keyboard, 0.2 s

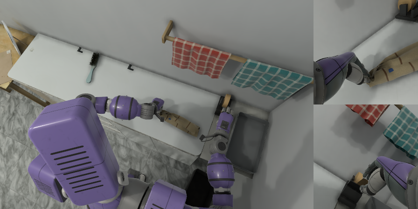R 272 1053 343, 25 77 59, 30 -64 70, 26, tips 15 26 124, 21 67 126, 4 68 125, -13 68 122. L -78 1123 393, -4 99 -10, -40 -10 -91, 0, tips 14 -39 125, 20 -50 126, 3 -48 125, -13 -47 121. Base. Camera 1965, -8 93 36, 100 8 0

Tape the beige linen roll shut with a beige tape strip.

R> x6 thumb 0 4 0 index 1 -5 0 middle 0 -4 0 ring -1 -4 0
